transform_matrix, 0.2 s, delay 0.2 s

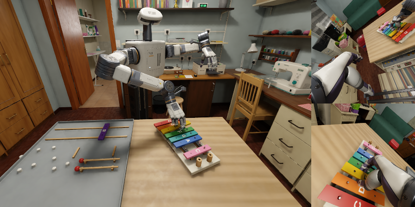R 554 -215 64, 2 12 -99, 94 -35 -3, 27, tips 15 25 125, 24 67 126, 6 67 125, -10 43 56, -22 42 51. L 450 201 309, 0 0 -100, -88 48 0, 96, tips 15 12 123, 21 -106 124, 4 -106 125, -13 -107 122, -28 -104 102. Base. Camera 935 -762 533, -65 62 -45, 69 72 -1
right matrix: 0.351 0.936 0.020 0.554 0.928 -0.351 0.125 -0.215 0.124 -0.025 -0.992 0.064; gripper: 0.027; thumb: 0.015 0.025 0.125; index: 0.024 0.067 0.126; middle: 0.006 0.067 0.125; ring: -0.010 0.043 0.056; little: -0.022 0.042 0.051
left matrix: -0.477 -0.879 0.001 0.450 -0.879 0.477 0.002 0.201 -0.002 0.000 -1.000 0.309; gripper: 0.096; thumb: 0.015 0.012 0.123; index: 0.021 -0.106 0.124; middle: 0.004 -0.106 0.125; ring: -0.013 -0.107 0.122; little: -0.028 -0.104 0.102
base: 0.000 0.000 0.000

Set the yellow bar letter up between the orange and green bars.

right matrix: 0.351 0.936 0.020 0.554 0.928 -0.350 0.125 -0.215 0.124 -0.025 -0.992 0.064; gripper: 0.035; thumb: 0.015 0.022 0.125; index: 0.023 0.070 0.126; middle: 0.006 0.072 0.125; ring: -0.011 0.043 0.056
